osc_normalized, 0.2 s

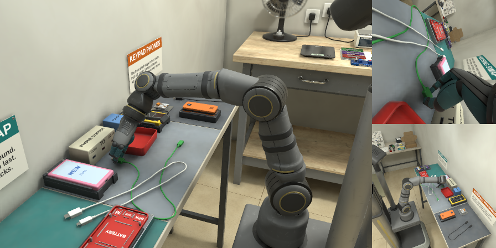R 509 88 870, 36 0 -93, 0 100 0, 7, tips 14 23 104, 13 48 104, 6 37 53. Base. Camera 68 742 1377, 31 -83 -46, -94 -35 0

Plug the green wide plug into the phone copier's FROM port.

[-0.002, 0.002, -0.006, 0.000, 0.000, 0.000, 1.00, 0.000, 0.000, 0.000, 0.000, 0.000, 0.000, 0.000, 0.000, 0.000, 0.000, 0.000, 0.000]
